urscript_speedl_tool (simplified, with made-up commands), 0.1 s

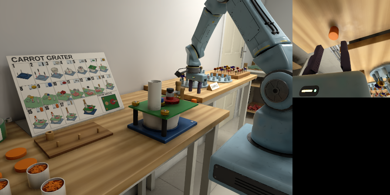R 240 243 1008, -1 100 -1, -63 0 78, 42. Camera 328, 0 28 96, 100 -2 0

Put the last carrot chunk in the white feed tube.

speedl(in_tool([0.001, 0.000, 0.000, 0.00, 0.00, 0.00]), a=5)
rq_move(106)
